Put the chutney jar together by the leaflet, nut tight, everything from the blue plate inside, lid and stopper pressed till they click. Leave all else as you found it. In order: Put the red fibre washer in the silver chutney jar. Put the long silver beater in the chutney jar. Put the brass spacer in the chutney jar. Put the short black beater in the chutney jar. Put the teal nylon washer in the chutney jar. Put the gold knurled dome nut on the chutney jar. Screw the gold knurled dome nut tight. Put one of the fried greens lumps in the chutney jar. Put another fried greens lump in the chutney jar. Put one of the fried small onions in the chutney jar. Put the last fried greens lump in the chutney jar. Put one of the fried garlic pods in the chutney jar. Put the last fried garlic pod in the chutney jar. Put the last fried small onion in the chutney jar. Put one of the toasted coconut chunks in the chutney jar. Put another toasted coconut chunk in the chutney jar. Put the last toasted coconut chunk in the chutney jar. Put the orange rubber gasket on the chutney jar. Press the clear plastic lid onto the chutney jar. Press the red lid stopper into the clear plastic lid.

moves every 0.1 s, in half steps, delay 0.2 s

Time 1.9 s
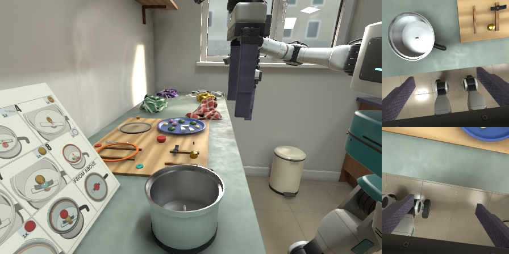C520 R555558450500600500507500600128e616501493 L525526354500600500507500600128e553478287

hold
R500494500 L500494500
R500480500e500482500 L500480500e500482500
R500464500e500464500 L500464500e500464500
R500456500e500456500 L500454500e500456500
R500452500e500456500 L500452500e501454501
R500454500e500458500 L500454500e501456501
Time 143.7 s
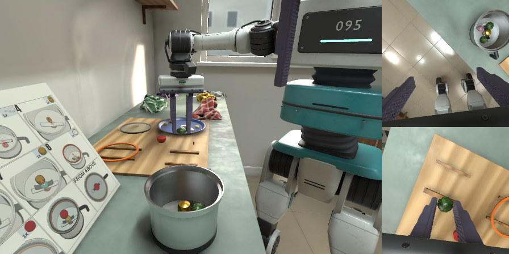C520 R495560404500600500402500480034e495493478 L548511315500600500425500566128e618463296

R507482372499496501500
R508484374497494500500
R507484375
R507486375499496501500
R505492377499496501500
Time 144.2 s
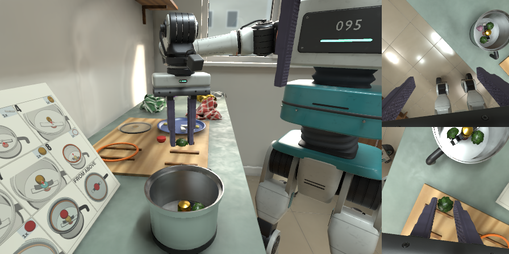C520 R497555369501600501403501476034e486501442 L548511315500600500425500566128e618463296

R505506392499496501500
R504522414e524496427
R500544450496498502500
R497560483496498502500
R495564506
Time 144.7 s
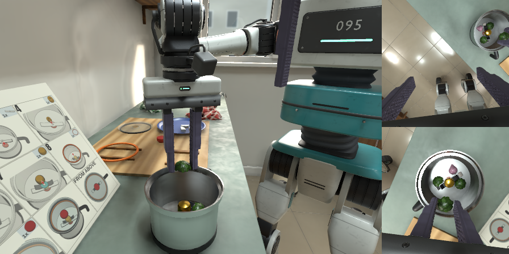C520 R498555338501600502404501473034e491500411 L548511315500600500425500566128e618463296

R494556516
R495542514
R496526510
R500512506
hold
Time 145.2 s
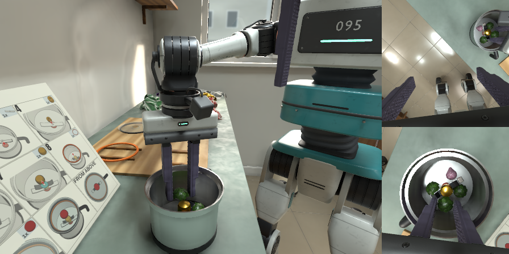C520 R497570338500600500404500473034e492507413 L548511315500600500425500566128e618463296

hold
hold
R499500501500500500509
hold
R500500500
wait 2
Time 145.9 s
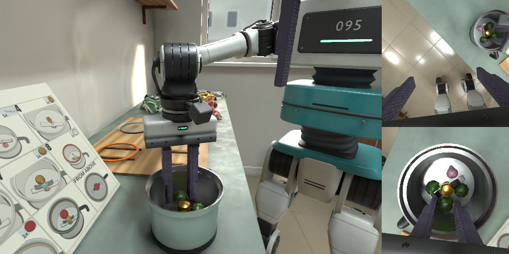C520 R497572339500600500404500472034e492507414 L548511315500600500425500566128e618463296

hold
R500492500
R500476500
R499454501
R497430503
R492428520500494500500
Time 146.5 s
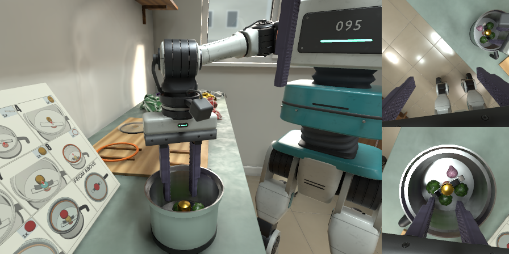C520 R497569339500600500404500472043e492506414 L548511315500600500425500566128e618463296

R483444547500488500500
R473468576501482499497
R466492602501478499500e478490597
R463510616503474500500e483490618
R468516623503474500500
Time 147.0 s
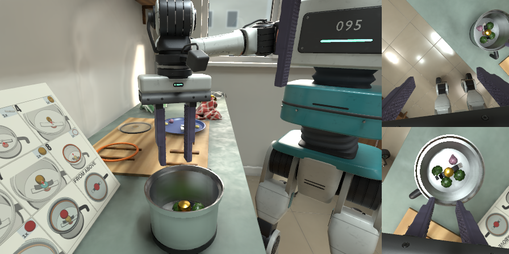C520 R493554349500600499407500464043e488500423 L548511315500600500425500566128e618463296

R475514624501474499497
R482514625501474499500
R486516626501476499500
R493516628501476499500
R502516627501474499500
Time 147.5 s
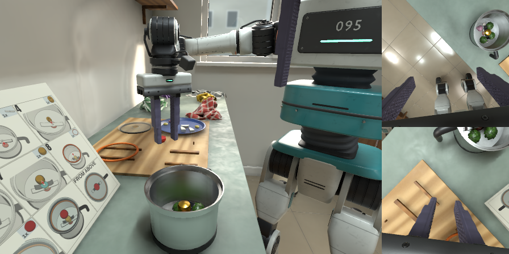C520 R485557383500600500418499442037e487498458 L548511315500600500425500566128e618463296

R509516626501474499500
R516516624501474499500
R523516625501474501500
R530516623500474500500
R537516622501474499500e608442578
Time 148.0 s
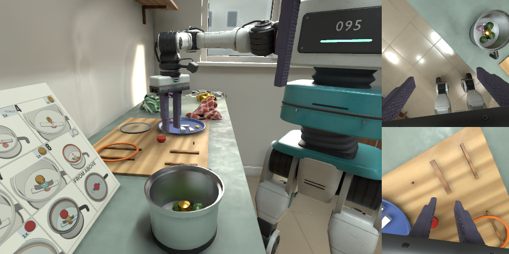C520 R486562418500600500435500424037e504487491 L548511315500600500425500566128e618463296

R543516619501472499500e614448565
R548518616500470500500e619448548
R555518611501470499500e616450534
R559516604501470499500e614456521
R550514584500476500500e595466509
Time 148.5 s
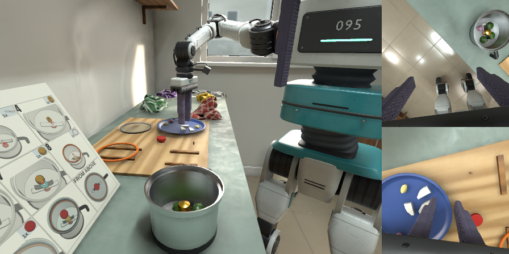C520 R497567451500600499457499410037e534471510 L548512315500600500425500566128e618463296

R536510558501484501500e568478503
R521504533503490500500
R508502512
hold
hold
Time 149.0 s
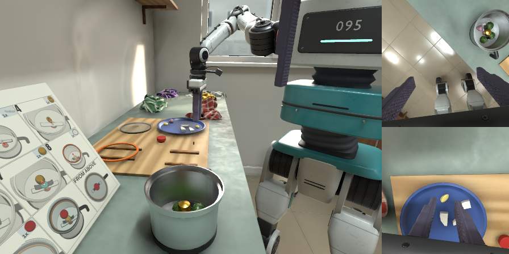C520 R509570471499600500476500403037e557462513 L548511315500600500425500566128e618463296

hold
R500510500500512500500
R501522499499524499500
R500532497499524499500
R499536499500518500497
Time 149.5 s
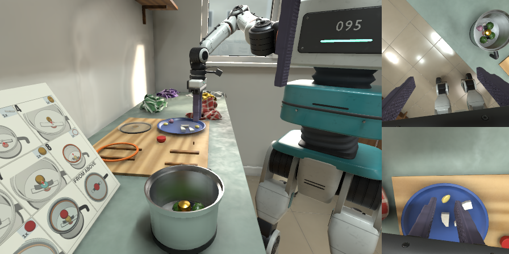C520 R509571471500600500472500404037e556463513 L548511315500600500425500566128e618463296

R500532500
R500522500
R500510500
R500502500500500500497
hold
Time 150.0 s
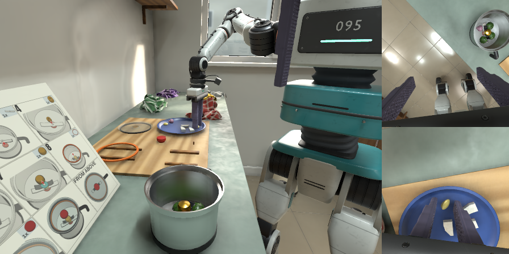C520 R509579471500600500460500408034e550466513 L548511315500600500425500566128e618463296

R500500500500500500497
hold
R500500500500500500497
hold
R500500500500500500497
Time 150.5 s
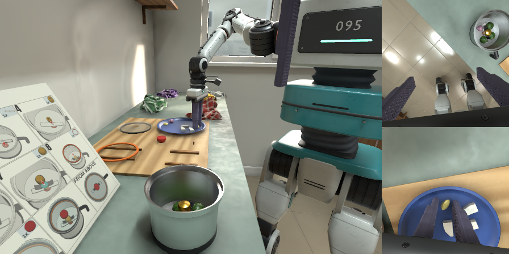C520 R509579471500600500460500408028e550466513 L548511315500600500425500566128e618463296

hold
R500500500500500500497
hold
R500500500500500500497
hold
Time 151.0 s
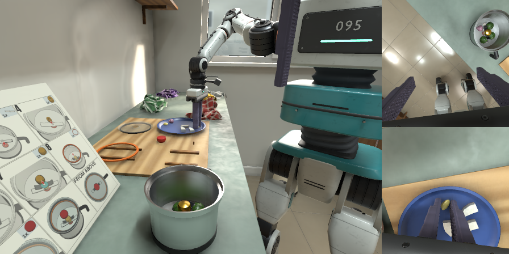C520 R509579471500600500460500408019e550466513 L548511315500600500425500566128e618463296

R500500500500500500497
hold
R500500500500500500497
hold
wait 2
R500490500e507502501
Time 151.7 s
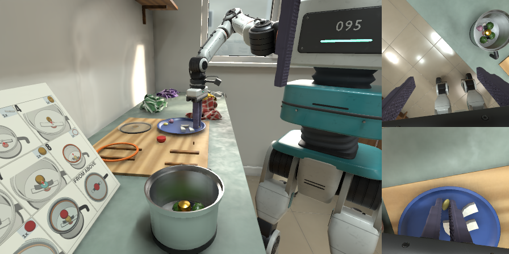C520 R509579471500600500460500408014e550466513 L548511315500600500425500566128e618463296

R498480496e510500501
R489468479500502500500e499500499
R474462457e476508497
R459466427500502500500e436522492
R447472401500504500500e399538483
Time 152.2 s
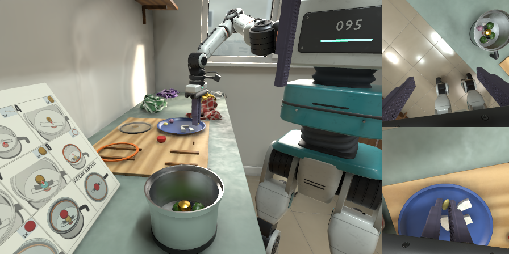C520 R507574467500600500459500409014e551466514 L548511315500600500425500566128e618463296

R446476387500506500500e381548469
R452478381500506500500e378552455
R457478378e382556442
R464480377499504501500
R473480374499504501500
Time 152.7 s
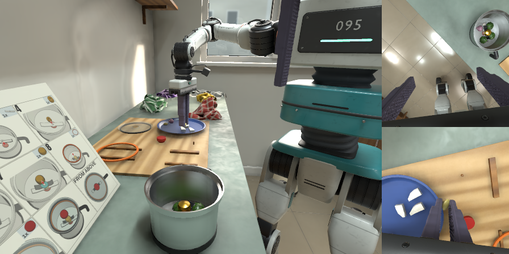C520 R494566439501600500455500411014e525476507 L548511315500600500425500566128e618463296

R480480372500504500500
R487480370500504500500
R495480370499504501500
R504482370499504501500
R511482371499504501500
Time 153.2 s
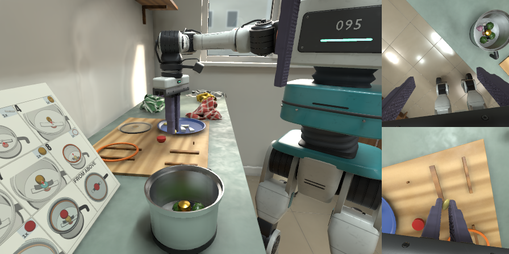C520 R488561403501600500452501413014e497491481 L548511315500600500425500566128e618463296

R518480372499504501500e468516370
R524480372499504501500
R528482373
R532486374499504501500
R534490373499504501500
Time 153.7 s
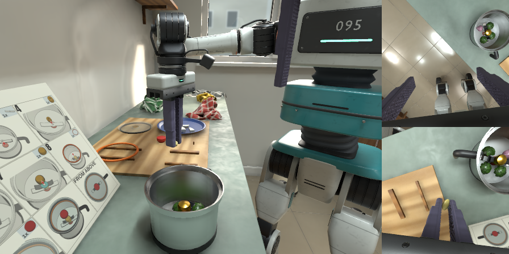C520 R492555368500600500448501415014e486498446 L548511315500600500425500566128e618463296

R534494376499504501500
R530504389499504501500
R525520409e534498417
R519542438497502500500
R513558466
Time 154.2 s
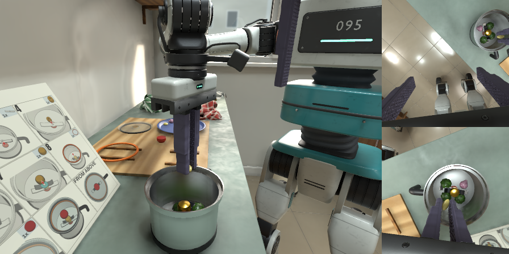C520 R501554335500600502445501417014e491498411 L548511315500600500425500566128e618463296

R514566483
R518560487
R515544490
R510526493
R503512497
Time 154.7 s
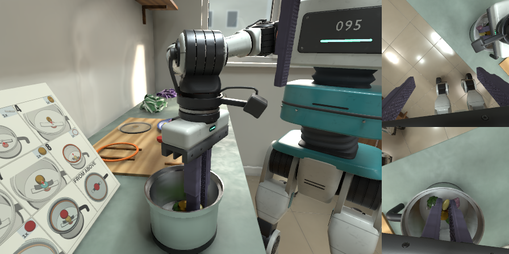C520 R506569327500600501444501417014e497504402 L548511315500600500425500566128e618463296

hold
R500500500
hold
R500498500500500500509
hold
R500500500
hold
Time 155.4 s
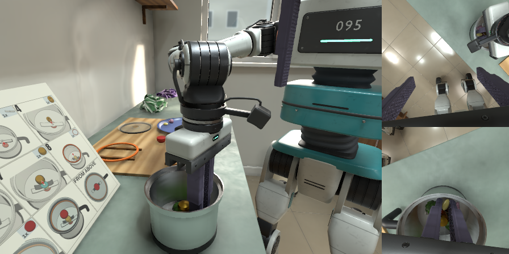C520 R507572326500600500444500417014e498506401 L548511315500600500425500566128e618463296

hold
hold
R500498500
R500484500
R500466500
R499440504
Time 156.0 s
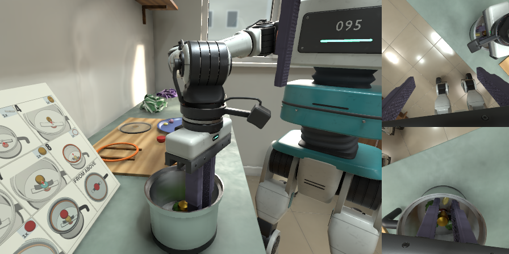C520 R507571327500600500444500417023e498506401 L548511315500600500425500566128e618463296

R498424511499500501500
R491432536499498501500e476464532
R487454564500498500506e467478559
R479480596501496499500e461494589
R475500618e463506608
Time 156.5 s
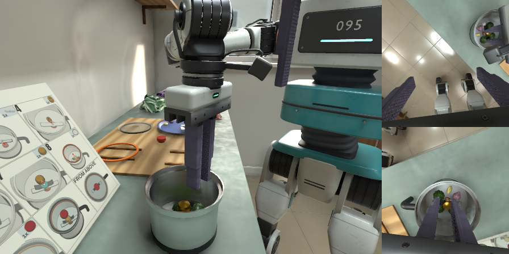C520 R506555332499600499445499417023e494499404 L548511315500600500425500566128e618463296

R472508627501496499500
R472512627501496499500
R474516628501496499500
R474516628501496499500
R474516628504496498500
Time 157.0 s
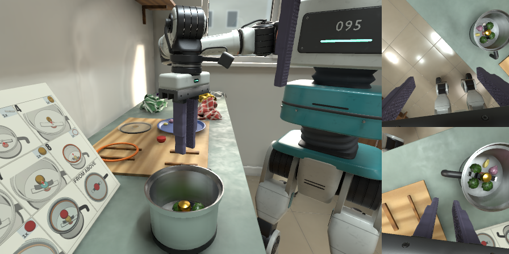C520 R498555364499600498448498415029e486499435 L548511315500600500425500566128e618463296

R472518627504496498500
R472518627501494499500
R474518626
R474516626501496499500
R474516626501496499500
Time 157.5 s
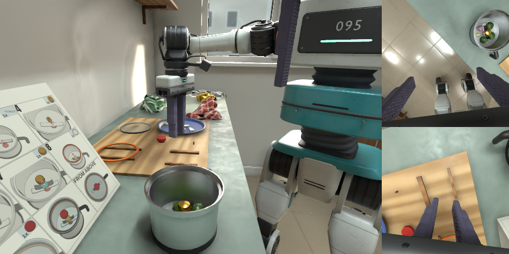C520 R491560400500600499452499412029e492495472 L548511315500600500425500566128e618463296

R472516627501496501500
R472516627501496501500e582454576
R474516626501496499500
R472518624500496500500
R472518627501496501500
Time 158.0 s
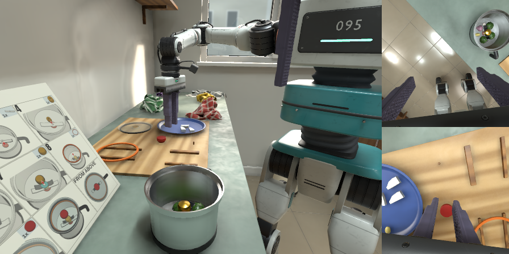C520 R483564435500600499455499411029e513481500 L548511315500600500425500566128e618463296

R474516626501496501500e561478529
R473514620500496500500e549488521
R476514611500496500500e539490514
R482510584503496500500e524494509
R489506553
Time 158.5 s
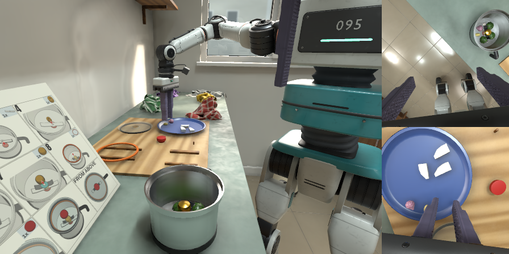C520 R476569469500600499458499409029e531473510 L548512315500600500425500566128e618463296

R494502524
hold
R500500500
hold
R500502500500498500500
R499512499500494500500
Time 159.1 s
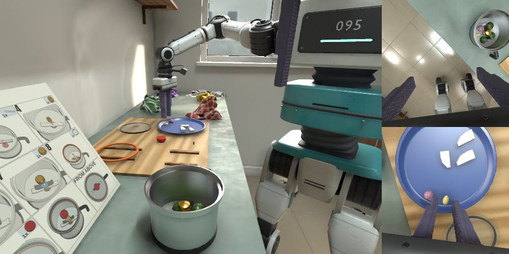C520 R474570479500600500460500409029e535473511 L548511315500600500425500566128e618463296

R498522496500488500500
R499532499500488500500
R500538500500492500497
R500532500
R500522500
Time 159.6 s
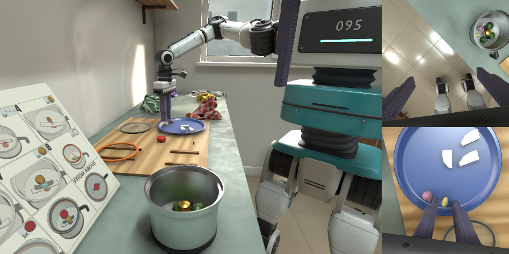C520 R474575478500600500466500406029e533474511 L548511315500600500425500566128e618463296

R500512500
R499504499501500501497
R500500500
R500498500500498500497
hold
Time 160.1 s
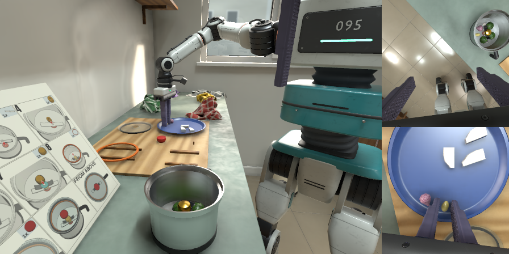C520 R474580478500600500467500405023e531475510 L548511315500600500425500566128e618463296

R500500500499500501497
hold
R500500500500500500497
hold
R500500500500500500497
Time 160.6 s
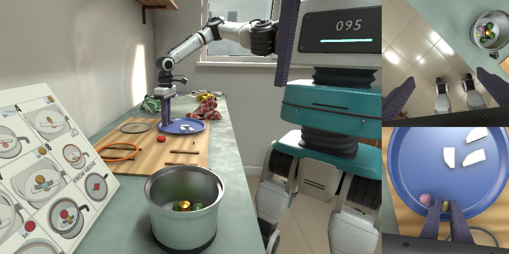C520 R474580478499600500468500405017e531474510 L548511315500600500425500566128e618463296

hold
hold
R500490500
R501480496
R503470476500502497500
R507464452
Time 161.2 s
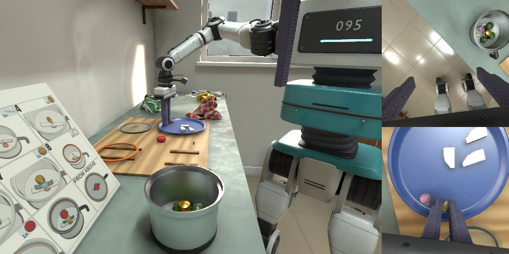C520 R474579478499600500468500405013e531474510 L548511315500600500425500566128e618463296

R513466419500502500500
R517474393500504500500e464518486
R518478378
R518480372500504500500
R521482372501506499500
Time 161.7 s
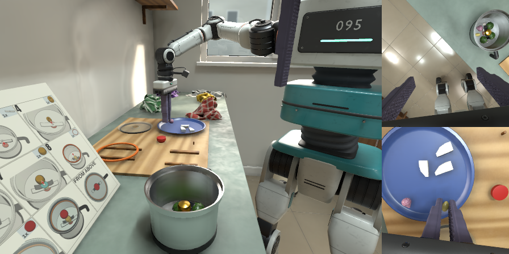C520 R476570461500600500466500406013e528475508 L548511315500600500425500566128e618463296

R521480372
R519480373499504499500
R519480373497506500500
R519480371
R519480371500504500500
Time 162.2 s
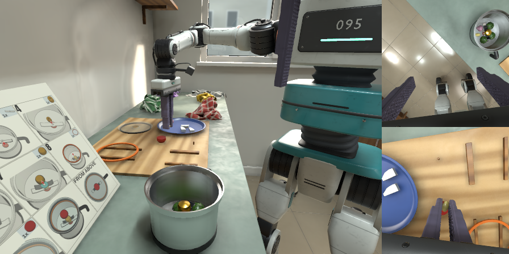C520 R482565426501600501462501407013e507484495 L548511315500600500425500566128e618463296

R519480373500504500500
R519480373500504500500
R521480372499504501500e460518373
R519480371499504501500e473512371
R518480372497504500500e485510372
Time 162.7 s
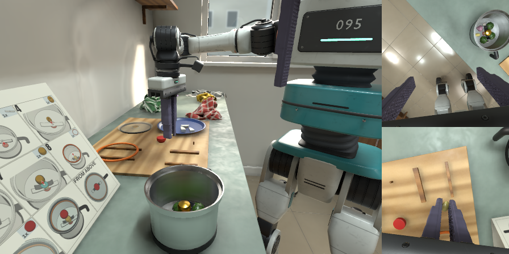C520 R487559391500600501458501409013e489496465 L548511315500600500425500566128e618463296

R521482372499504499500e497502371
R521486372499504501500
R519490373499504501500
R517502388499504501500
R512518408
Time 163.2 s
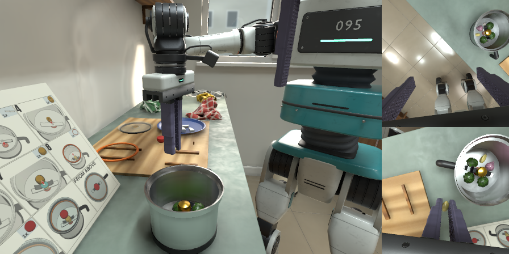C520 R493554355501600501454501411013e486498428 L548511315500600500425500566128e618463296

R504542443496502502500
R495562476
R484566499
R481558509
R483542509
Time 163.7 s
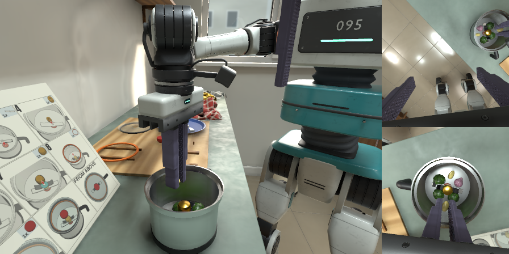C520 R495561334500600500452501412013e493501409 L548511315500600500425500566128e618463296

R489526506500500500500
R493514505
hold
hold
hold
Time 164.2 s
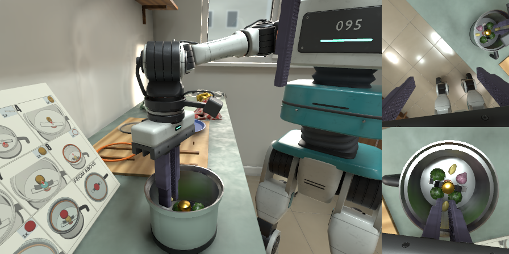C520 R492572336501600500452501412013e493505411 L548511315500600500425500566128e618463296

R500498500500500500509
hold
hold
hold
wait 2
R500492500
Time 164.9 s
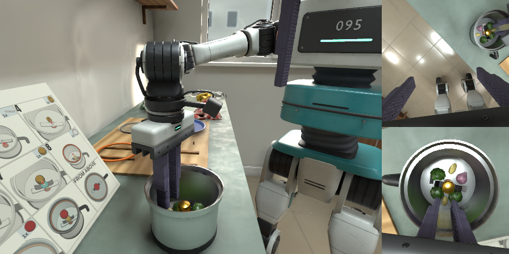C520 R492571336500600500452500412022e493505411 L548511315500600500425500566128e618463296

R500478500
R500456500
R500432503e493466502
R498428520499502501500e485460519
R496442548e479472546
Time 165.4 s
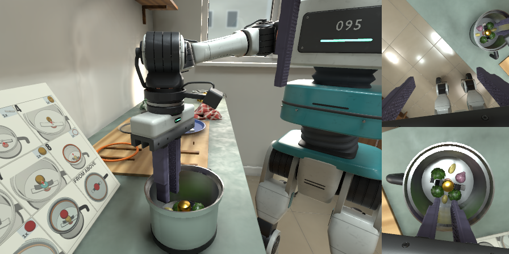C520 R491566336500600500452500412022e492503411 L548511315500600500425500566128e618463296

R494468579500504500512e476490573
R491492604501506499500
R489508621501506499500
R489514626501506499500
R491516628503506497500
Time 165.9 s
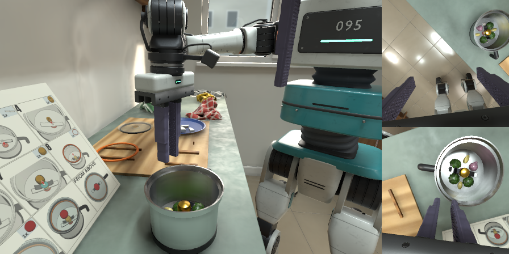C520 R490554352499600499449499414022e486497427 L548511315500600500425500566128e618463296

R491516628503506497500
R491518628501506499500
R491518628501506499500
R489516626501506499500
R490514625501506499500
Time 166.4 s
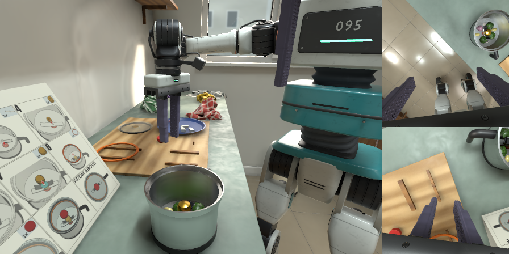C520 R487558387499600499444499417034e489496463 L548511315500600500425500566128e618463296

R490516625501506499500
R489516626501506499500
R489516626501506499500
R490516625500508500500e586456569
R490514625501508501500e586462558
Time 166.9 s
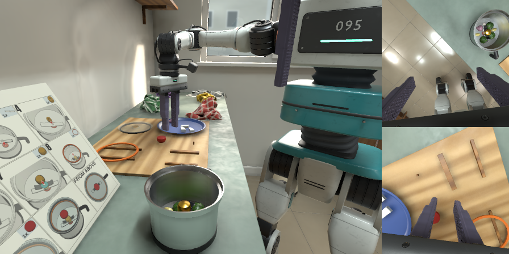C520 R484562422500600499440499420034e506485494 L548511315500600500425500566128e618463296

R490514625501506501500e582466546
R489516626500506500500e576470535
R488516625500506500500e566478526
R489514624501506499500
R490514616503506500500
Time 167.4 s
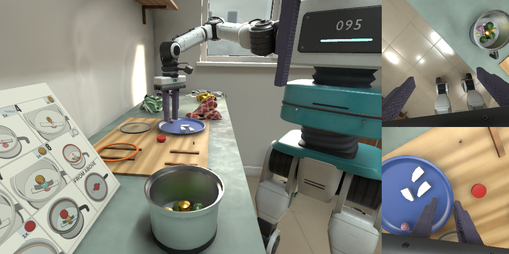C520 R481567457500600499434499424034e530474509 L548511315500600500425500566128e618463296

R492512597501504501500
R495508567501504501500
R496504537
R498502514
hold
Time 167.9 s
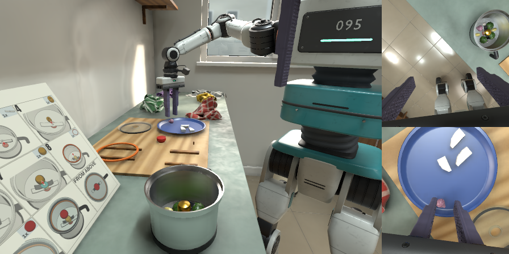C520 R479570485500600499431499428034e542471513 L548511315500600500425500566128e618463296

hold
R499508501500506500500
R497520503501512499500
R499532501501512499500
R500536500500508500497
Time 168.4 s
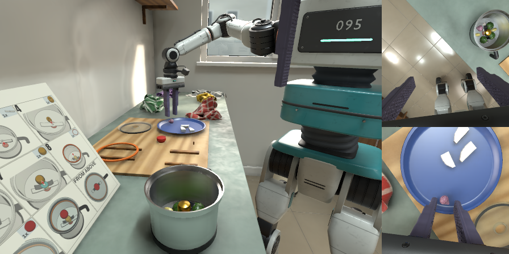C520 R479571487500600500429500429034e542471513 L548511315500600500425500566128e618463296

R499530501500504500500
R499520501
R500510500
R500504500500500500497
hold
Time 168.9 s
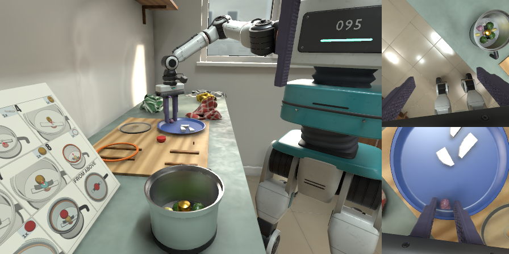C520 R478579487501600500425501434031e537473512 L548511315500600500425500566128e618463296

R500500500500500500497
hold
R500498500500500500497
Re507508504
R500500500500500500497
